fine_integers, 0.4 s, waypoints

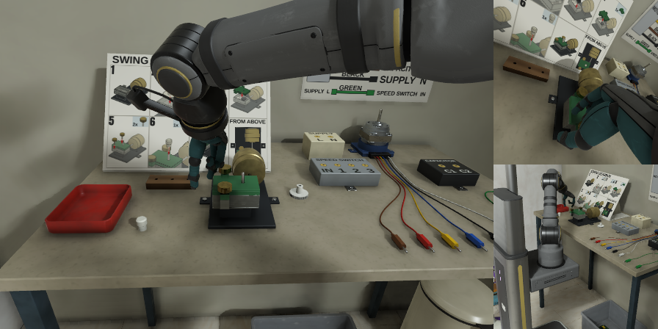R 395 355 952, -1 20 -98, 86 -49 -10, 21, tips 13 16 105, 13 63 105, 5 36 62. Base. Camera -33 319 1179, 90 -8 -42, -7 -100 4
39489,35534,95231,-25695,-14789,-1376,2100,1307,1590,10452,1294,6252,10520,548,3649,6190,0,0,0

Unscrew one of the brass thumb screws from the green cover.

39470,31790,95951,-30050,-9002,56,2133,1318,1599,10453,1281,6314,10514,548,3651,6202,17,24,5
